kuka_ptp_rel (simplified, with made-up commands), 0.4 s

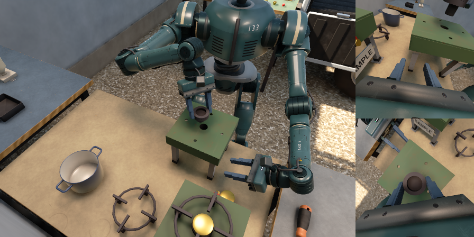R joints 79 32 -59 111 -103 98 35, 463 -72 252, 30 25 -92, 61 -79 -2, 55. L joints 59 9 -23 39 -90 99 -89, 576 61 127, -23 -88 -42, -97 25 0, 47. Torso joints 354. Base. Camera 990 -11 803, -65 -17 -74, -24 97 -2

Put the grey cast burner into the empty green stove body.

R: PTP_REL {A1 -0.53, A2 -1.45, A3 -1.32, A4 -0.54, A5 -1.22, A6 -0.65, A7 -0.44}
R: GRIP(45.3)
